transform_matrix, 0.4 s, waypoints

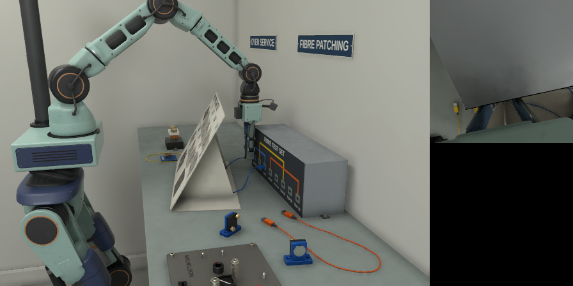R 597 64 59, 0 0 -100, 2 -100 0, 12. Base. Camera 226 -1198 460, 19 95 -27, 98 -20 -1
matrix: 1.000 0.020 0.002 0.597 0.020 -1.000 0.000 0.064 0.002 0.000 -1.000 0.059; gripper: 0.012
base: 0.000 0.000 0.000

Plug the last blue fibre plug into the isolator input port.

matrix: 1.000 0.020 0.005 0.594 0.020 -1.000 0.001 0.064 0.005 0.000 -1.000 0.061; gripper: 0.032
